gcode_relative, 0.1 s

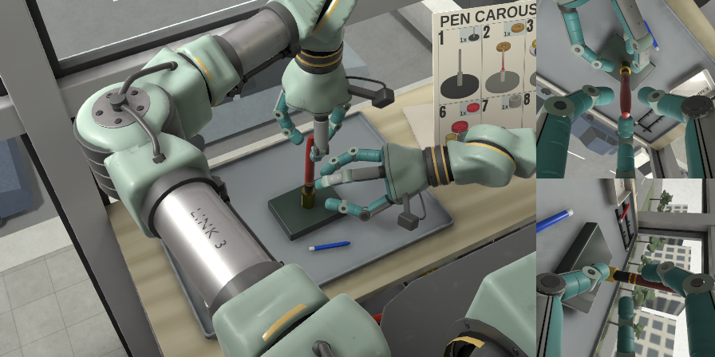R 486 -5 85, 46 82 -35, 58 1 82, 39, tips 0 -28 147, 24 14 146, -24 14 146. L 508 15 179, 0 1 -100, -94 33 0, 30, tips 0 23 146, 20 -11 147, -20 -11 147. Base. Camera -8 326 832, 57 -26 -78, -44 -90 -2

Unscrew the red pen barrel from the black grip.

T1 G91 G1 X1.3 Y3.3 Z-2.0 A0.0 B0.0 C0.0 S39.6
T2 G91 G1 X-0.3 Y0.0 Z-4.4 A-0.2 B0.1 C-1.1 S28.9
T2 M100 (thumb) 0.0 -2.0 0.0
T2 M100 (index) -2.2 1.0 -0.1
T2 M100 (middle) 2.2 1.1 -0.1
